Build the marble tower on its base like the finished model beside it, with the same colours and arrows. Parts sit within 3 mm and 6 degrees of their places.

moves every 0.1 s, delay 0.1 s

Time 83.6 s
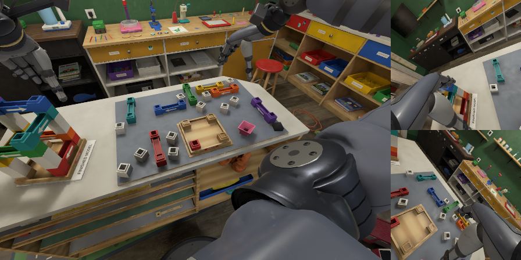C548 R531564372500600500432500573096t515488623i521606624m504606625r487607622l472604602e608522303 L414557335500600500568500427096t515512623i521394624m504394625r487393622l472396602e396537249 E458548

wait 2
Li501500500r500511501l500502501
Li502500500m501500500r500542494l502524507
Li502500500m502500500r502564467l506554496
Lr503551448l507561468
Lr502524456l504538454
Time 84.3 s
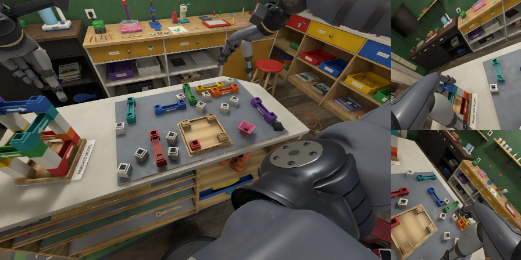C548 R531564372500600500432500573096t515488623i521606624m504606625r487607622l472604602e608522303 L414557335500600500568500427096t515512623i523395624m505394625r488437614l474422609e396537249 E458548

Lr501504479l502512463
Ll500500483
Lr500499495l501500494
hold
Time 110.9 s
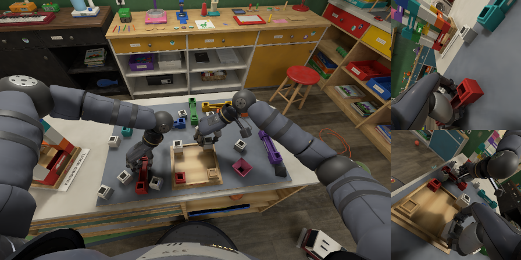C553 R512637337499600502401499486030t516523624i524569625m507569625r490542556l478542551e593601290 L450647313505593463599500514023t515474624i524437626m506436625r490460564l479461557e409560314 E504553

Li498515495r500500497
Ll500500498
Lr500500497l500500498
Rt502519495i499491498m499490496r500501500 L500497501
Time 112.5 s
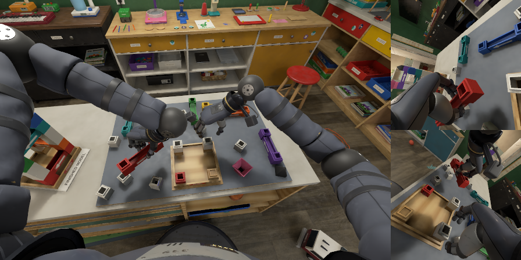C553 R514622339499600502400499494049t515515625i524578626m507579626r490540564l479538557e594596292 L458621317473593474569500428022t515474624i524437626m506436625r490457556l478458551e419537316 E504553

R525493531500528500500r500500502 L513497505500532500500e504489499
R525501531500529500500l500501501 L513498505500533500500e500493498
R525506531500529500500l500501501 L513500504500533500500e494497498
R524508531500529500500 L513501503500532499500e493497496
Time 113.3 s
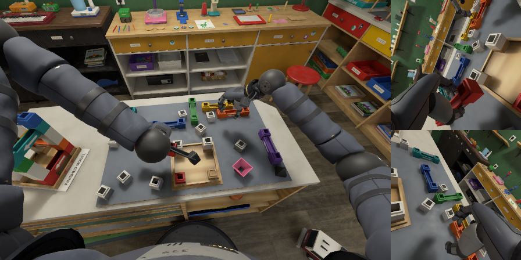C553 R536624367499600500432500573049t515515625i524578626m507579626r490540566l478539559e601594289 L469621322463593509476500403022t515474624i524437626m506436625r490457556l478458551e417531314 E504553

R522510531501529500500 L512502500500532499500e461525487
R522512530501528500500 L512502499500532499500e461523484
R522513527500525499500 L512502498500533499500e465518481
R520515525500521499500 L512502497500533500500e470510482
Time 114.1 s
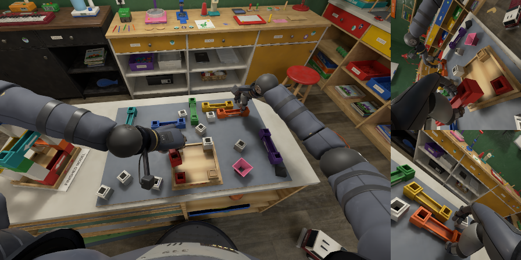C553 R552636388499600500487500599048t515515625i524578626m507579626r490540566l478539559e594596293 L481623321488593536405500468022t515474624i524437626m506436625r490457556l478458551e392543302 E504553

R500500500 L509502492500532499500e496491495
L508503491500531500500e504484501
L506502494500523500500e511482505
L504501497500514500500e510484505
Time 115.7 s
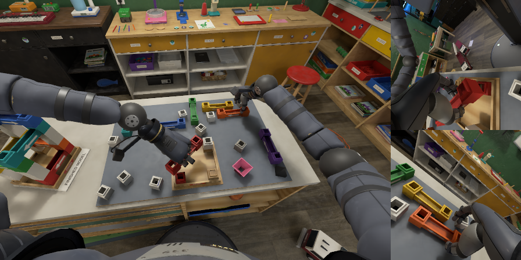C553 R552637388500600501486499599048t515515625i524578626m507579626r490540566l478539559e593597293 L490625313524593528423500564022t515474624i524437626m506436625r490457556l478458551e392543302 E504553

L507504491500532500500e517518514
L508504490500532500500e524512517
L510506489500530500500e526509518
L511509488500526500500
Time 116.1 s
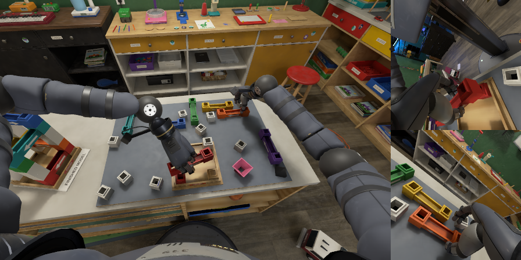C553 R553637388500600501486499599048t515515625i524578626m507579626r490540566l478539559e593596293 L494627308534593514461501592022t515474624i524437626m506436625r490457556l478458551e399552308 E504553

L509514489500518500500
L507517492501510500500
L504512495501504500500
hold
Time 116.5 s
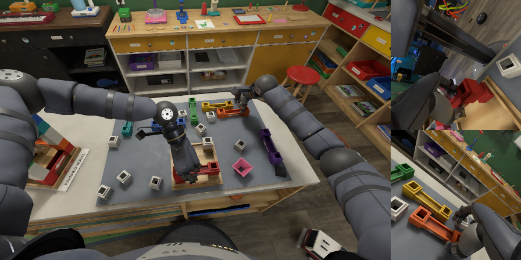C553 R552636388500600501486499599048t515515625i524578626m507579626r490540566l478539559e593596293 L497633303536593505485500599022t515474624i524437626m506436625r490457556l478458551e408556313 E504553

hold
hold
Rt500505500i500495500m500495500
hold
Rt500505500m500495500
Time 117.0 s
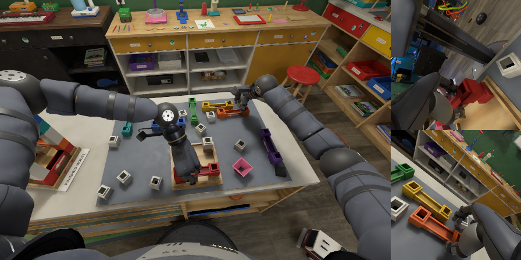C553 R552636388500600501486499599044t515517625i524576626m507576626r490540566l478539559e593596293 L497633303537593506485500599022t515474624i524437626m506436625r490457556l478458551e409557313 E504553

Rt500506499i499497499m499497499
Rt500502500i500499500m500499500
hold
hold
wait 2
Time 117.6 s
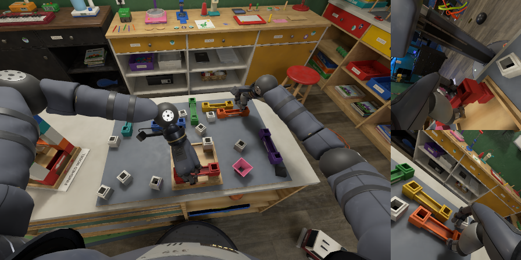C553 R552636388500600501486499599036t515521625i524573625m507573625r490540566l478539559e593596293 L497633303537593506484500599022t515474624i524437626m506436625r490457556l478458551e408557313 E504553

R500513499499501500500 L500504501
R501526499499502499500 L500508502499500500500
R500523499 L500509501
R500512500500500500500 L500508500
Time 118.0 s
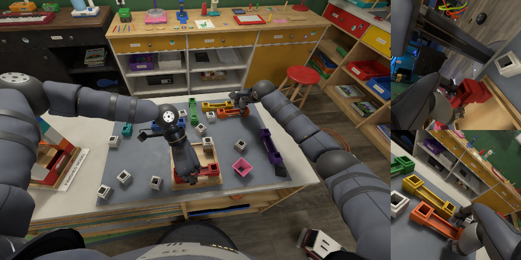C553 R553644388501600499488501599036t515521625i524573625m507573625r490540566l478539559e592598292 L497636304537593505484501599022t515474624i524437626m506436625r490457556l478458551e409558313 E504553

R500505499 L500507499
L500506500e502500501
L499504500
L499502500
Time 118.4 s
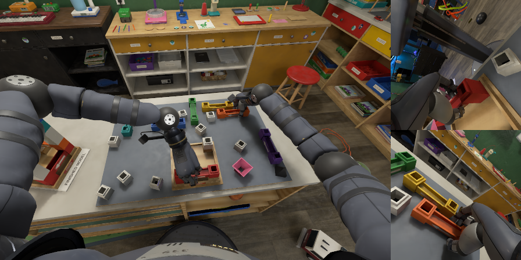C553 R553646388500600500488500599036t515521625i524573625m507573625r490540566l478539559e591600292 L498638304537593505485501599022t515474624i524437626m506437625r490457556l478458551e410560314 E504553

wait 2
R500502501t500505500i500495500m500495500
R500503501
R500502500t500505500i500494500m500494500
Rt500505500i500494500m500494500 Lt504474492
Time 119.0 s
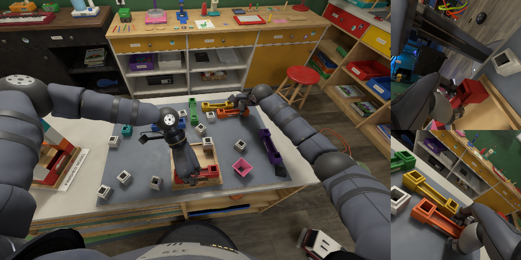C553 R553646388500600499488501599030t515524625i524569626m507569626r490540566l478539559e591600292 L497638304537593505484501599022t514474624i524438626m506437625r490457556l478458551e410560314 E504553

Rt500505500i500494500m500494500
Rt500504499i499498499m499498499
Rt501514496i499494498m499495497r500500498l501500499
Rt502523492i498491496m499491495r500500497l501500497
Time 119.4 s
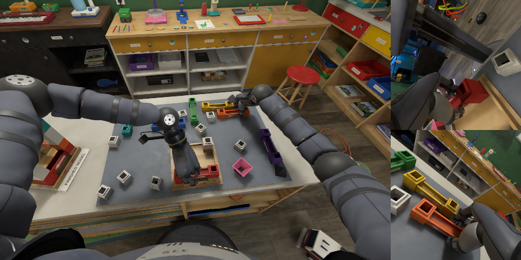C553 R553646388500600500488500599025t515525625i524565626m507565626r490540566l478539559e591600292 L497638304537593505484501599022t514474624i524438626m506437625r490457556l478458551e410560314 E504553

Rt503525491i498488496m500489495
Rt502525492m500488496r500500497l501500497
Rt502524492i499487497r500500497
Rl500501498
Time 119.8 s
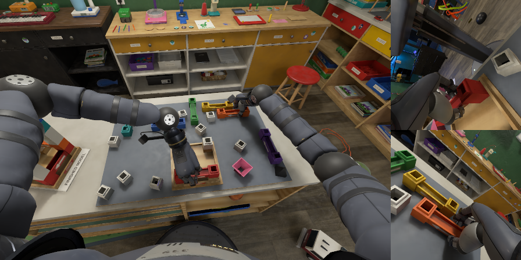C553 R553647388500600500488501599022t515528624i523566625m507566625r490540563l479539556e591600292 L497638304537593505484501599022t514474624i524437626m506437625r490457556l478458551e410560314 E504553

Rm499488495r500500497l500500498
hold
R500497500r500501497l500501498 Lt504480494i499510497m500508497
R500482500 Lt501493499i500503499m500503499
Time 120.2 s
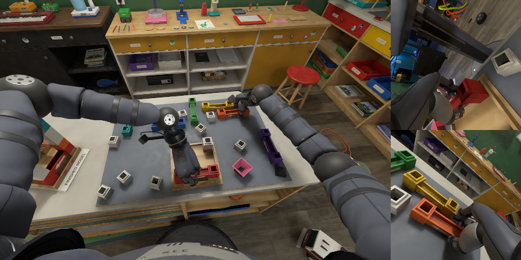C553 R553647388500600500488500599022t515528624i524565626m507565625r490540559l479540554e591600292 L497638304537593505484501599022t514474624i524437626m506437625r490457556l478458551e410560314 E504553

R500465500 L500501500t500501500i500499500m500499500
R498452498t503524492r500501498l500501499 Lt500502500i500498500m500498500
R494449493500498500500 L499500500t500503500i499497500m500497500
R485462478500490500500e514490498 L499499500t500504500i500496500m500496500
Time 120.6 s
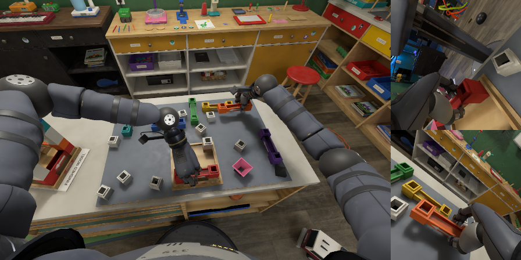C553 R552633387500600500488500599022t515528624i524565626m507565625r490541557l478541552e593596293 L497638304537593505484501599026t514477625i524436626m506435625r490457556l478458551e410560314 E504553

R476480464499481500500r499501499e517497491 L500496500t500510500i500487500m500488500r500502504l501502504
R474491461499474500500 L501488500i500486499m500487500r500501503l500501503
R475495464500470501500 L499480500r500502507l501502506
R476497465500469501500 L494470500500499501500t501502500i500496500r500501504l500501503
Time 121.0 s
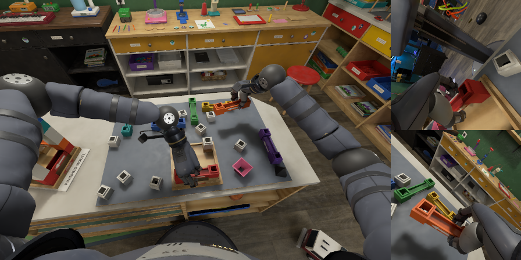C553 R544621374501600500463500593022t515528624i524565626m507565625r490542556l478542551e600594291 L497636304537593505484501599045t514485625i524424626m506424625r490458558l478459553e409559314 E504553

R476497465499469500500e505501495 L487464500499496502500r500500504l500500503e483476492
R476497465499468500500e504499497 L471472499498489505500r500500502l500500502e470476483
R476497465500468501500 L456485499498483508500r500500502e459481473
R475497465500468501500 L449497499497480509500r500500502e457489467
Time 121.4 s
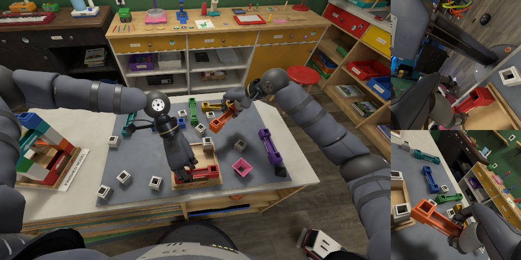C553 R533620359501600500425500566022t515528624i524565626m507565625r490542556l478542551e603594288 L490623304532594507476501597052t515487625i524420626m506420625r490459563l478460557e400550309 E504553

R475498465499468501500 L448505499496479509500r500500502l501500501e459496464
R476498466499469501500 L449509500496479509500e462500462
R477499467499469501500 L449510500495479509500r500501501e466500461
R477502467499472500500 L449512500494479508500
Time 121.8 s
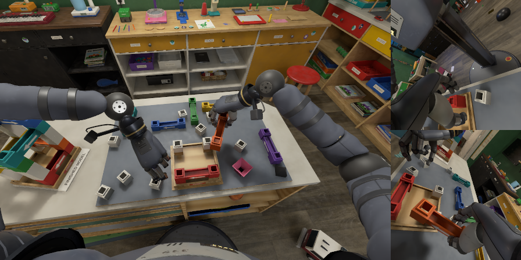C553 R523619343500600501403500523022t515528624i524565626m507565625r490542556l478542551e602594289 L467624303517598510447501585052t515487625i524420626m507420625r490459566l479460559e382547293 E504553

R478506469500477500500 L450513501494480508500e473512459
R484513476500486500500 L454514500494482507500e479512464
R490517485499494500500 L460515500494485506500
R496512493 L471518501496491504500
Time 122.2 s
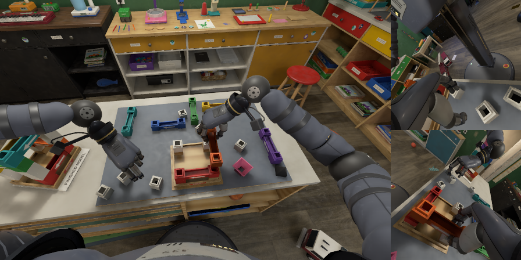C553 R514622330500600501401500489022t515528624i524565626m507565625r490542556l478542551e598596290 L445630303504600503424501564052t515487625i524420626m507420625r490460566l479460559e371551275 E504553

R499505498499500501500 L482519501499496502500
L491512501
hold
L500500499500500500500
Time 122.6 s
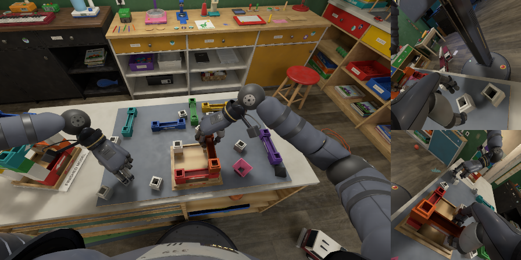C553 R513626328499600500401499488022t515528624i524565626m507565625r490542556l478542551e597598289 L435637303500600500418500557052t515487625i524420626m506420625r490460566l479460559e368553270 E504553

L501499499
Ri497487496m499489496r500501500
hold
R501502500 L500506500t500495500i500505500m500505500
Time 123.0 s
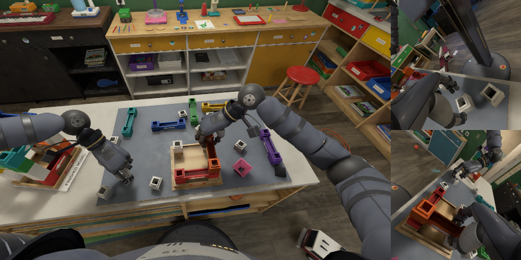C553 R513625328499600500401499488022t515528624i524565626m506565625r490543556l478542551e597598289 L435637303500600500418500557052t515487625i524420626m507420625r490460566l479460559e368554270 E504553

R501506499499499500500 L501517500
R501509500498499500500 L501521500t500495500i500506500m500505500e503510506
R500509500 L501517500t500495500i500506500m500505501e503508506
R500508500 L500509500t500496500i500506500m500505501e502505503
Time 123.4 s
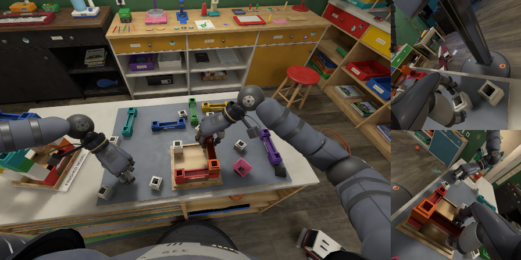C553 R513627328499600498401499487022t515528624i523565626m506565625r490543556l478542551e597599289 L435643303500600500418500557042t515482625i524425626m506425625r490460566l479460559e369555272 E504553

R500507500 L500503500t500495500i500506500m500505500e501501502
R500506499 Lt500495500i500506500m500506500
Lt500500499i500501500m500506500
Lt500494499i499504499m500503499
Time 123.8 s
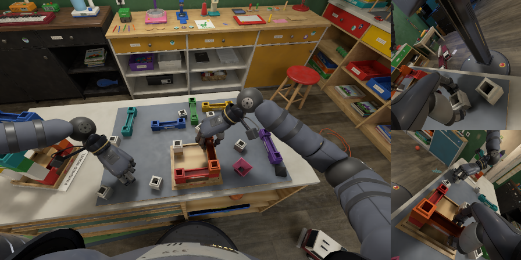C553 R513630329499600498401499487022t515528624i523565626m506565625r490543556l478542551e597600288 L435645303500600500418500557034t515479625i524431626m506430626r490460566l479460559e370556274 E504553

R500503500500500499500 Lt501483496i499508498m500506497r500500498l500500498
Lt502474493i499511496m499509495r500500497
Lt502473492i499512496m499511495l501500497
Li498513496m499512496r500500497
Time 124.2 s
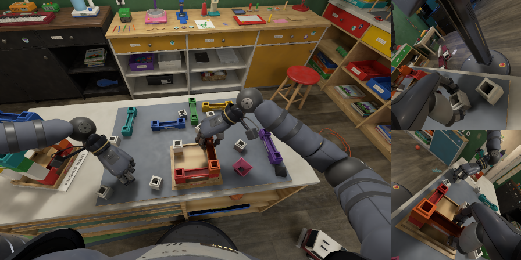C553 R513630329499600498401499487022t515528624i523565626m506565625r490543556l478542551e597600288 L435645303500600500418500557031t515478624i524432626m507432625r490460564l478460558e370556274 E504553

Lt502475493r500500497l501499498
Ll500500498
Rt501512497i500493498m500494498 L500491500r500500497l500500498
R500502500t500501500i500499500m500499500 L501477500
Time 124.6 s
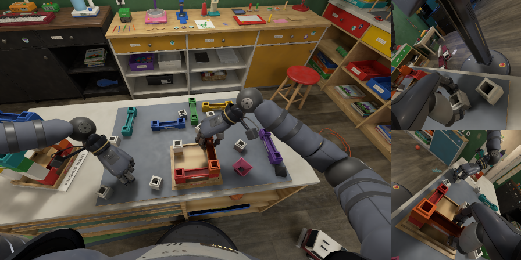C553 R513630329499600498401499487022t515528624i523565626m506565625r490543556l478542551e597600288 L435644303500600500418500557031t515477624i523432625m506432625r490460561l479460555e370556273 E504553

Rt500499500i500502500m500502500 L509466500500498500500r500499497l500499498
R501501499t500498500i499503500m500503500 L523462500500494500500
R501500499t500497500i499504500m500504500 L535466500499488500500
R501499500t500493500i500508500m500507500r500499502l500499501 L543475500499481500500r500499498l500499498
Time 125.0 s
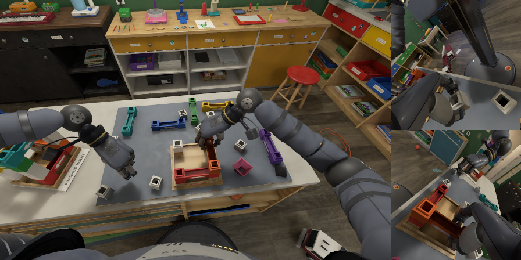C553 R513630328500600498401500487028t514525625i523568626m506568625r490543556l478542551e597600288 L442630303500600500414500551031t515477624i523432625m506432625r490459558l478459552e368553270 E504553

R500493500t500489500i501512500m500512500r500500504l500499504 L546483500500477500500e508493515
R500484500r500499504l500499503 L547487500500475500500e510490520
R501476499500501500500m500506500r500497504l501499505 L546490500500476500500r500498499e512490524
R503469499500502500500r500498504l501499504 L544492499500478499500e516491527
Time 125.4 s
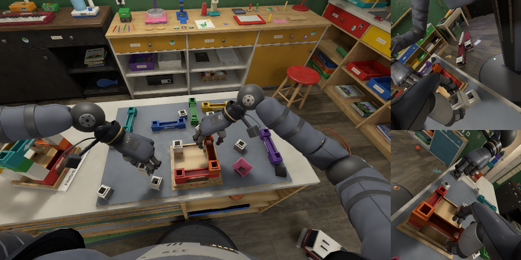C553 R513625328500600498401500487049t514515625i523579626m506579625r490542560l478540555e597598289 L462622303499600500402499519031t515477624i523432625m506432625r490458556l478458551e371550277 E504553

R508468495500505500500t501499500r500499504l501499504 L542493499500479499500
R521474487500513500500r500501503 L541495500501481499500
R533483480500520500500r500500502 L537499499501484499500
R540498479500523500500r500500502l500500501 L529507498500490499500
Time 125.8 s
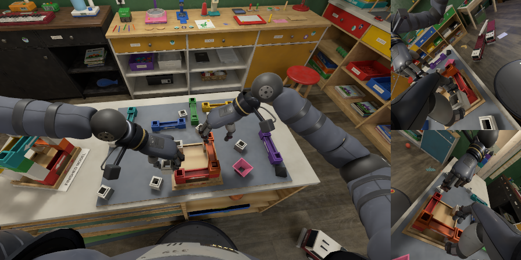C553 R520613324500600499400500502051t515514625i524580626m506580625r490541565l479539559e603594288 L481620303500600500401500490031t515477624i523432625m506432625r490457556l478458551e381546290 E504553

R541510485500523500500 L518511499
R537519500500523500500 L507508500
R533524516500523499500
R526526527500522499500
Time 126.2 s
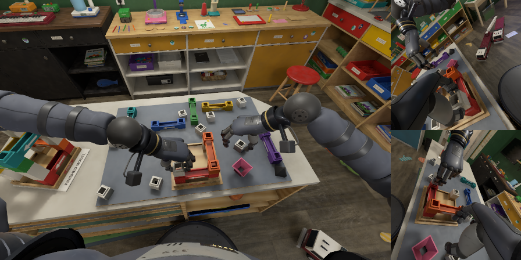C553 R537618322499600499407499537051t515514625i524580626m506580625r490540566l478539560e619592270 L487623303500600500401500484031t515477624i523432625m506432625r490457556l478458551e387550298 E504553

R520526532501521499500
R516526531501519499500
R512525525500515499500
R507524516500509500500
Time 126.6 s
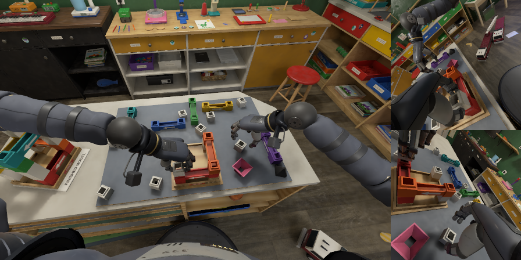C553 R546630335500600499422500563051t515514625i524580626m506580625r490540566l478539560e621595265 L487623303501600500401500484031t515477624i523432625m506432625r490457556l478458551e387550298 E504553

R504520509501504500500
R502511504
hold
hold
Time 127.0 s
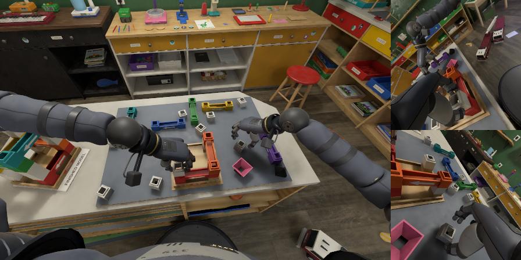C553 R548637338500600500426500568051t515514625i524580626m506580625r490540566l478539560e619598264 L487623303500600500401500484031t515477624i523432625m506432625r490457556l478458551e387550298 E504553

hold
hold
R499512499t500505500i500495500m500495500 L500504501
R499522499 L499509501501500500500
R499521500t500505500i500495500m500495500 L499510500
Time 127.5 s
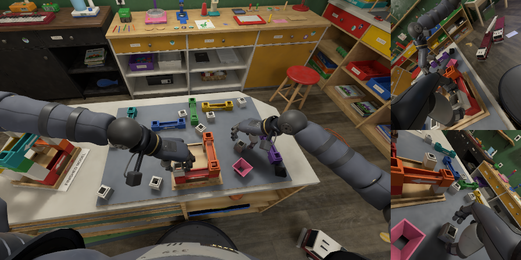C553 R547640338500600500426500567047t515516625i524578626m506578625r490540566l478539560e619598264 L487625303501600500401501484031t515477624i523432625m506432625r490457556l478458551e387550298 E504553

R500513500500501500500t500504500i500494500m500495500 L500509500
R500507500t500504500i500494500m500495500 L500508500
R501502500t500504500i500494500m500495500 L500507499
Rt500505500i500493500m500495500 L500504500
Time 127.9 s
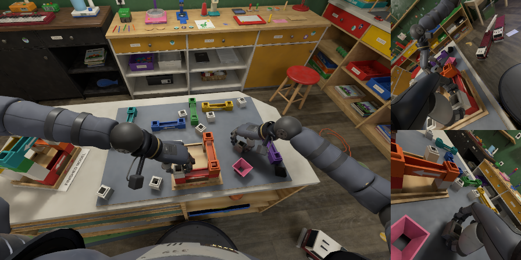C553 R547645338500600500427500568035t515521625i524571626m506571625r490540566l478539560e617601263 L487628303501600501401501484030t515477624i523432625m506432625r490457556l478458551e387553299 E504553

Rt499500500i500498500m500495500
Rt500505499i500497499m500498499
Rt501515497i499493498m500495498r500500498l501500498
Rt502525493i499489497m500491496r500500497l501500497
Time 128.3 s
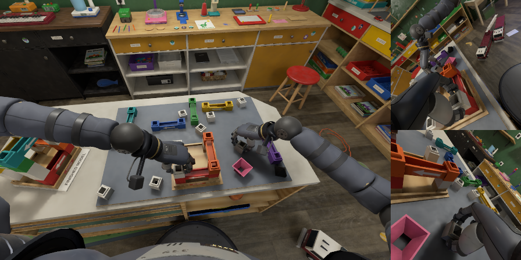C553 R547645338500600500427500568033t515521625i524568626m506569626r490540566l478539560e618601263 L487629303501600501401501484030t515477624i523432625m506432625r490457556l478458551e387554299 E504553

Rt502526493i498488497m500489496
Rt502526492i498486496m499488495r500500497l501500497
Rt502525493r500500497
R500497500l501500498 Lt501481495i499510498m500509497
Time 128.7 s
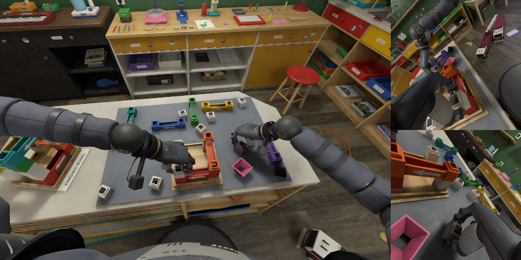C553 R547645338500600500427500568030t515523624i523568626m506569625r490540562l479539556e618601263 L487629303501600501401501484030t515477624i523432625m506432625r490457556l478458551e387554299 E504553

R499482500m500488496r500500497l500500498 Lt500493499i500503499m500503499
R498465501500499500500 L500502500t500501500i500499500m500499500
R491453500500496500500r500501497l500500498 L500501500t500502500i500498500m500498500
R481448499500492500500 Lt500503500i500497500m500497500
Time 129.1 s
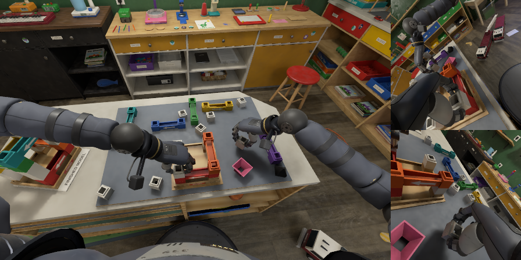C553 R546635338500600500426500567030t515523624i523568626m506568625r490540559l479539554e618598264 L487629303501600501401501484034t515480624i524431625m506431625r490457556l478458551e387554299 E504553

R467454497500486500500r500501498l500501498 L499499500t500503500i500496500m500496500
R455465496500481500500 L499496500t500508500i500490500m500490500r500502504l500501504e500494501
R447477496499479500500 L500489500t500505500l500501503
R444486496499479500500t503525492r500501499l500501499 L500480500r500502507l501502506
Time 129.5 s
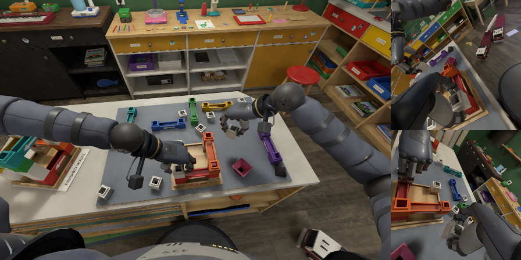C553 R530617337500600500412500548030t515523624i523568626m506568625r490541557l478540552e612595278 L487628303500600501401500484046t515485624i524424625m506423626r490458558l478459553e387553299 E504553

R442491495500479500500 L498470500500501500500r500500504l500500503
R441493495500479501500 L494464499500502500500r500500504l500500503
R442495494500478501500r499501499l500501500 L482464496500506500500l500500502
R443499495500479501500 L470470494500511501500r500500502
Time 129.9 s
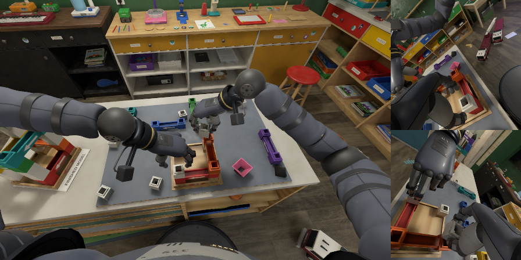C553 R504613334500600499401500517030t515523624i523568626m506568625r490542556l478541551e594595294 L484614303500600501401501487052t515487624i523420625m506420625r490459563l478460557e385545296 E504553

R448508495500482500500 L462489491499513500500r500500502
R457518496500486500500 L459512491499513500500l501500501
R474525498501492501500 L469532494499513500500r500501501
R489526499501497501500 L482544496499513501500
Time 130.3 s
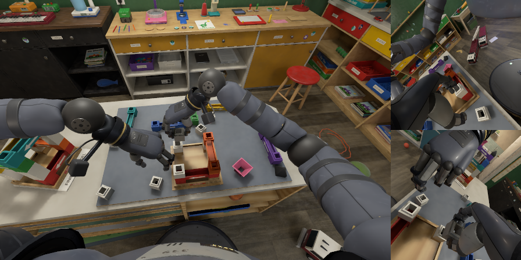C553 R484618332500600499400500492030t515523624i523568626m506568625r490543556l478542551e575594302 L469613299501600501400501505052t515487624i523420625m506420625r490459566l479460558e373545279 E504553

R499516500 L493545498500512501500l500501501e506512511
R501505500 L498541500500510501500e509510517
L499533500500506501500e507509515
L499525499e505507509
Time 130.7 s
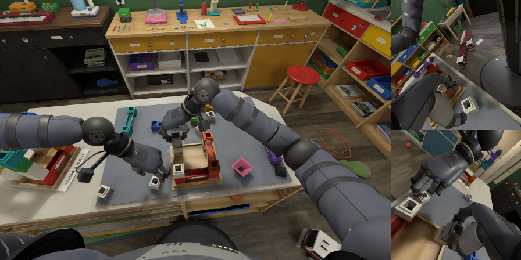C553 R482623332500600500400500490030t515523624i523568626m506568625r490543556l478542551e572597301 L465632298500600499402500521052t515487624i523420625m506420625r490460566l479461560e373551281 E504553

L500513500501501500500
hold
hold
hold
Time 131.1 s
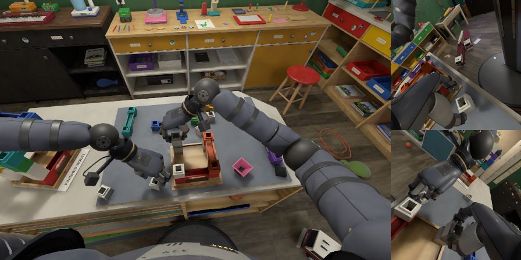C553 R482623332500600500400500490030t515523624i523568626m506568625r490543556l478542551e572597301 L465637298500600500403500523052t515487624i523420625m506420625r490460566l479461560e375553284 E504553

R500504500499499500500 L499511500500500499500t500496500i500504500m500504500
R501508501 L499522499t500495500i500505500m500505500
R501509501499499500500 L500521499t500495500i500505500m500505500e503514503
R501509500 L501514500t500496500i500505500m500505500e501511501
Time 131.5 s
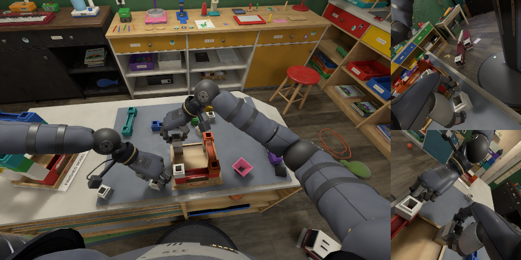C553 R482625332500600499401500489030t515523624i523568626m506568625r490543556l478542551e572598300 L465642298500600500403500523044t515483624i523424625m506424625r490460566l479461560e376556285 E504553

R500508499 Lt500496500i500505500m500505500e500507499
R500507500 L500501500t500496500i500505500m500505500
R500504500 Lt500496500i500505500m500505500
L500500500t500496500i500505500m500505500
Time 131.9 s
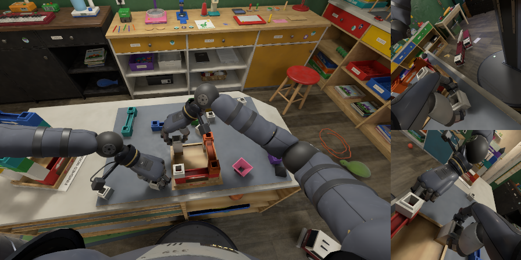C553 R482628332500600499401499489030t515523624i523568626m506568625r490543556l478542551e572599300 L465645298500600500403500523035t515479625i524430625m506429626r490460566l479461560e376559285 E504553

Lt500499500i500501500m500501500
Lt501489498i500504499m500504498r500500499l500500499
Lt502480495i499508498m500508497r500500497l501500497
Lt502474493i499511497m500511496
Lt502476493r500500497l501499497
